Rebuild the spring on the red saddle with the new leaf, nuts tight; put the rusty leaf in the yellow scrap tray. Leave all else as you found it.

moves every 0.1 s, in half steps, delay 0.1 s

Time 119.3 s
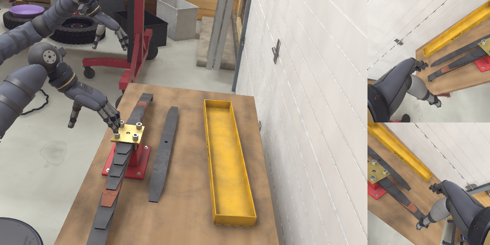C532 R451639459500600500599500511096t515488623i521606624m504606625r487607622l472604602e388632399 L438638599500600500401500489096t515512623i521394624m504394625r487393622l472396602e362636636

hold
B505500496
B517500486
B533499472
R510506497 L512506496 B546498460
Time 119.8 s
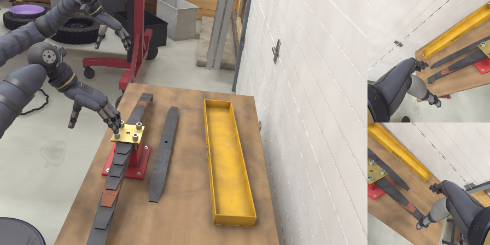C532 R455638453501600500600499505096t515488623i521606624m504606625r487607622l472604602e391632396 L451637592501600500400501495096t515512623i521394624m504394625r487393622l472396602e373636634

R512508494 L515506495 B554498454
B555498455
B550498459
B539499466
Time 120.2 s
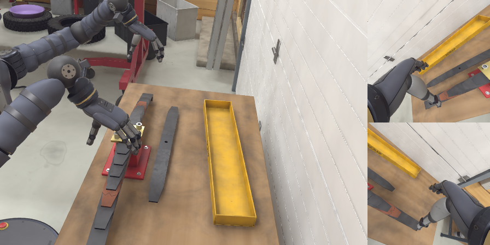C532 R470639436500600500600500494096t515488623i521606624m504606625r487607622l472604602e397632387 L482638575500600500400500507096t515512623i521394624m504394625r487393622l472396602e412636625

B524499480
R493496504
R492494506 L489496505
hold
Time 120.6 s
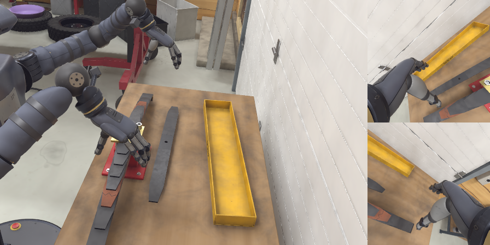C532 R473639431500600500600500490096t515488623i521606624m504606625r487607622l472604602e399632385 L490638570500600500401500510096t515512623i521394624m504394625r487393622l472396602e422636622

hold
hold
hold
hold
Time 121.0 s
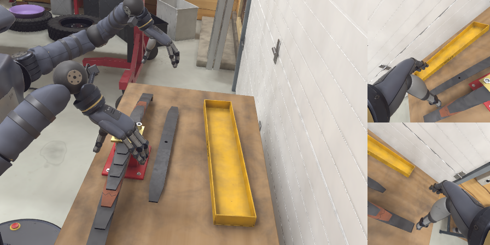C532 R473639431500600500600500490096t515488623i521606624m504606625r487607622l472604602e399632385 L489638570500600500400500510096t515512623i521394624m504394625r487393622l472396602e422636622

hold
hold
hold
hold
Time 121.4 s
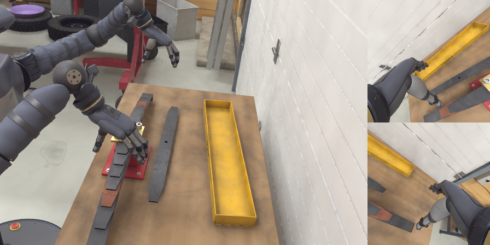C532 R473639431500600500600500490096t515488623i521606624m504606625r487607622l472604602e399632385 L489638570500600500400500510096t515512623i521394624m504394625r487393622l472396602e422636622

hold
Li501500500r500516501l500505502
Li502500500m501500500r500543492l502529507
Li502500500m502500500r502562465l506558491
